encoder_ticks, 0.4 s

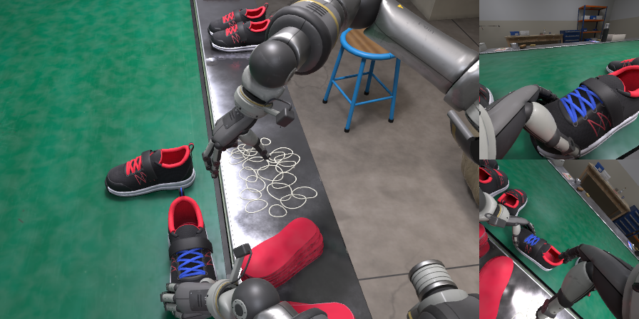R joints 151 52 -106 105 89 -75 50, 694 -204 211, -22 -1 -98, 97 6 -22, 81, tips 13 -10 103, 20 89 104, 5 90 105, -8 33 55, -18 33 50. L joints 105 21 -84 80 48 -39 84, 801 -75 26, 0 -62 -79, -100 0 0, 77, tips 12 6 104, 17 -83 106, 3 -84 106, -11 -87 102, -22 -80 89. Torso joints 115. Camera 773 378 788, -10 -71 -70, -99 14 0
3769,2640,845,3239,3060,1192,2612,81,13,-10,103,20,89,104,5,90,105,-8,33,55,-18,33,50,3244,2292,1091,2961,2595,1608,3008,77,12,6,104,17,-83,106,3,-84,106,-11,-87,102,-22,-80,89,115

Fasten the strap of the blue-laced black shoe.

3769,2640,844,3239,3060,1193,2612,81,13,-10,104,20,89,105,5,90,105,-8,34,55,-18,33,50,3243,2292,1091,2961,2595,1610,3008,80,11,11,103,17,-89,104,3,-90,105,-11,-93,100,-23,-87,86,115
